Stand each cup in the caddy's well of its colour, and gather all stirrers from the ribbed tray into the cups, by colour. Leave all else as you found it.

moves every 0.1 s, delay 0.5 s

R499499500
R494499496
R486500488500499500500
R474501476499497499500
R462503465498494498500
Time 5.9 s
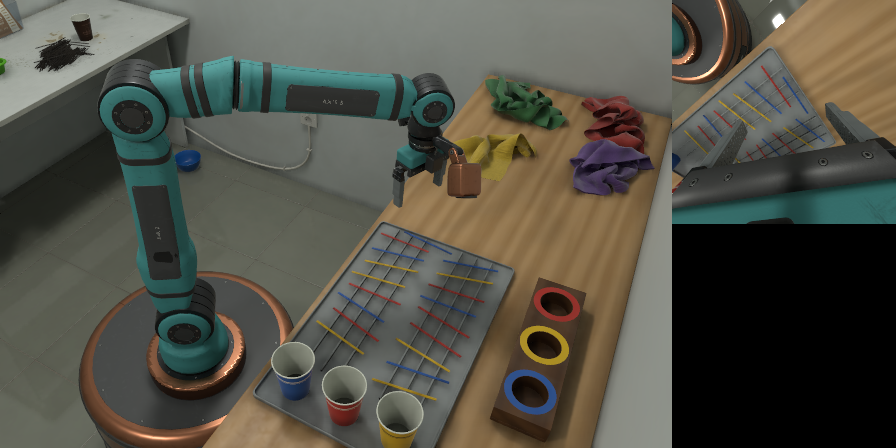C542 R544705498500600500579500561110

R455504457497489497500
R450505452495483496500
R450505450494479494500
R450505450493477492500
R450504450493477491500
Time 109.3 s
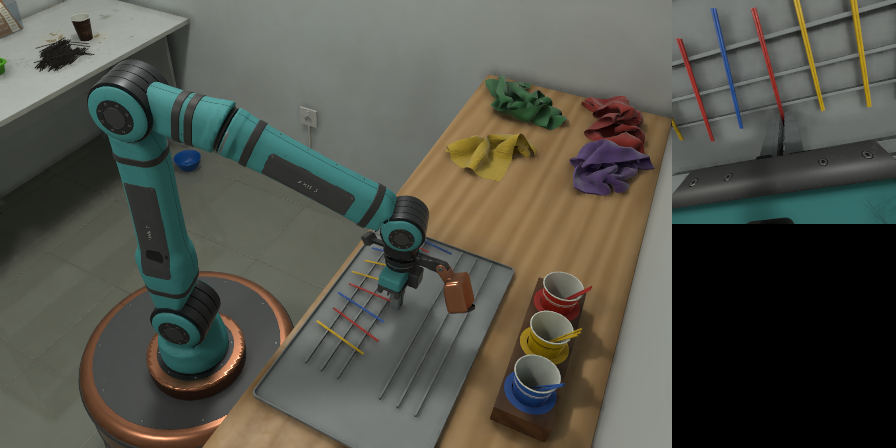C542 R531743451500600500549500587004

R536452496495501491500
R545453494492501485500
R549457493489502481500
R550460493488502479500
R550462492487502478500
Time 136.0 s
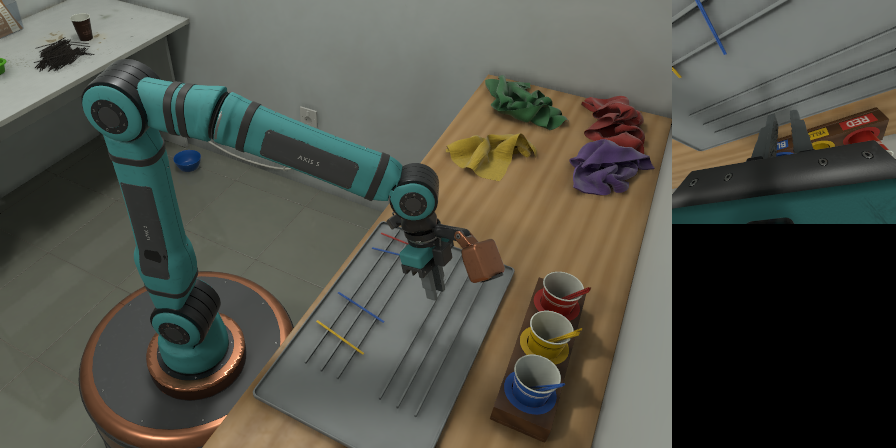C542 R545722439520597485563499577019

R488533499
R495525499500500501500
R498515500
hold
hold
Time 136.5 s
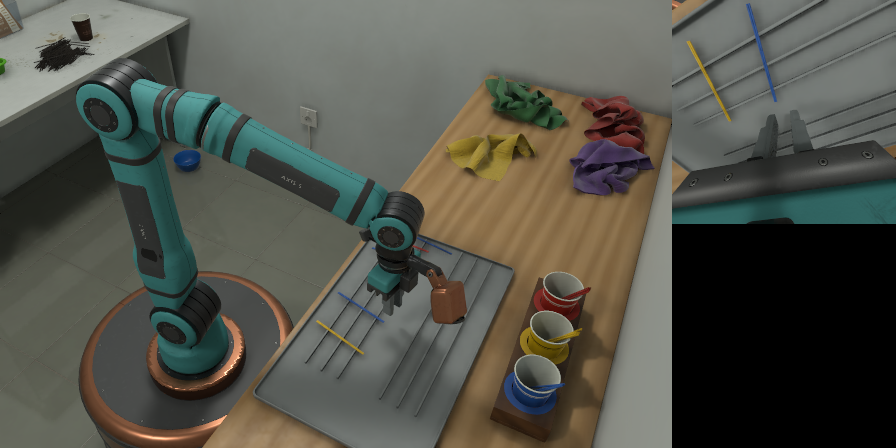C542 R526733438502600499565499576019

hold
hold
R499499500500500500488
hold
hold
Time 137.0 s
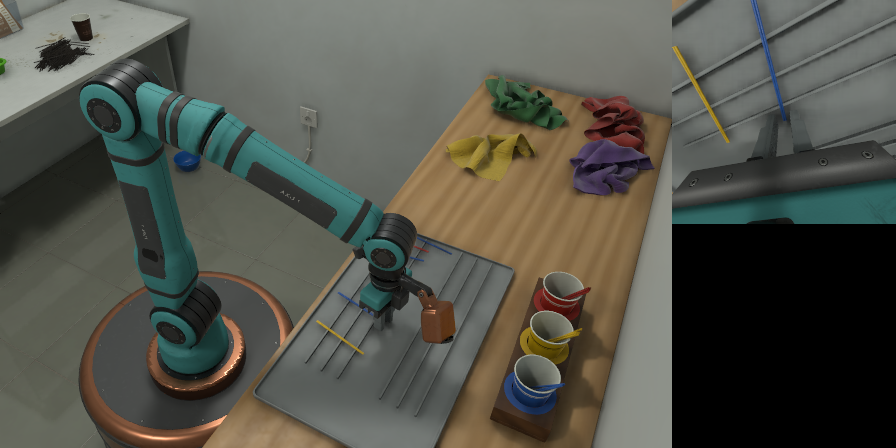C542 R524743438500600500565500576019

hold
R499493500
R500482500
R506469495499500498500
R516457488497501496500
R526452480493501492500
R534452474489502488500
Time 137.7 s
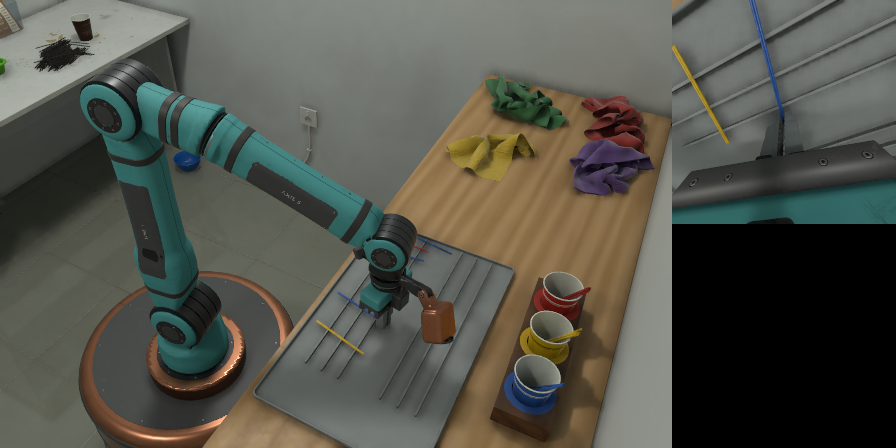C542 R524743438500600500565500576005

R538455471486503485500
R539459471484503483500
R539462471483503482500
R538463471482503481500
R538464470482503481500
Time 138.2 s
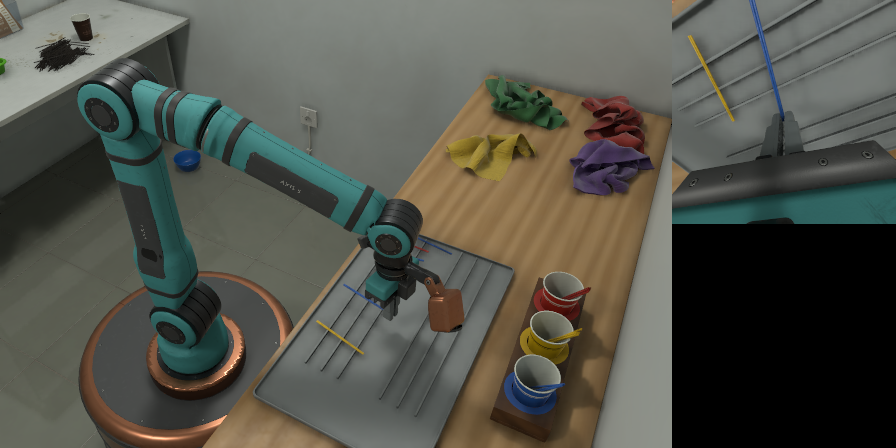C542 R529730434505600496566500575005

R538464470482503481500
R539464470482503481500
R539464470482503482500
R539463470481503482500
R538464470481503482500
